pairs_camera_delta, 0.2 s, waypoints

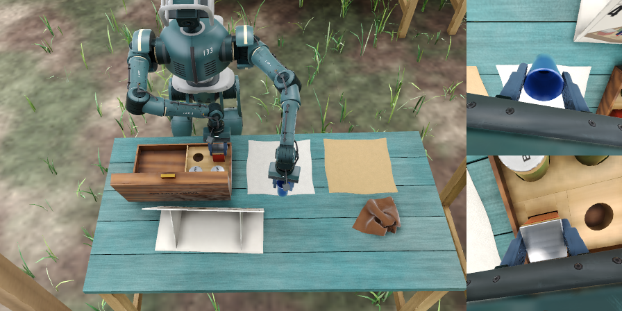R -64 -14 1832, 4 76 65, -100 2 4, 50. L 191 117 1632, 5 58 82, -97 -16 17, 51. Base. Camera 1558, -4 -58 -82

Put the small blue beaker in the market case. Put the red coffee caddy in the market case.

R: position x=+1 y=+5 z=+8 rotation rx=+0.1 ry=+0.0 rz=+0.0 grip=-8 | L: position x=+0 y=+0 z=+0 grip=-2 | base forward=+0 left=+0 turn_left=+0.0
